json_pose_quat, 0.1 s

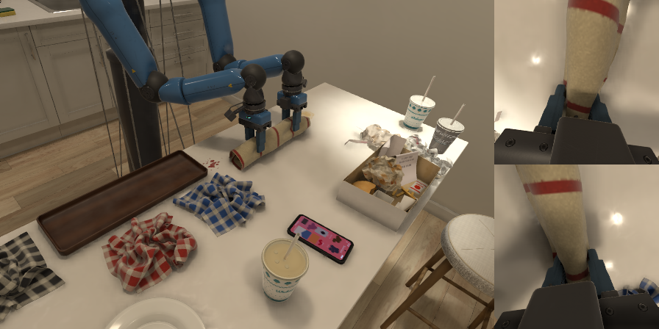R 534 28 965, 18 1 -98, 98 -2 18, 33. L 534 221 965, 19 0 -98, -98 4 -19, 34. Base. Camera 1044 -642 1560, -49 61 -63, 73 68 9
{"right": {"position": [0.534, 0.028, 0.965], "rotation": [0.060, 0.712, 0.696, 0.065], "gripper": 0.033}, "left": {"position": [0.534, 0.221, 0.965], "rotation": [0.068, -0.691, 0.716, -0.065], "gripper": 0.034}, "base": [0.000, 0.000, 0.000]}

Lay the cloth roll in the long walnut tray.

{"right": {"position": [0.517, 0.022, 0.969], "rotation": [0.074, 0.711, 0.695, 0.076], "gripper": 0.024}, "left": {"position": [0.515, 0.214, 0.966], "rotation": [0.078, -0.690, 0.715, -0.075], "gripper": 0.024}}
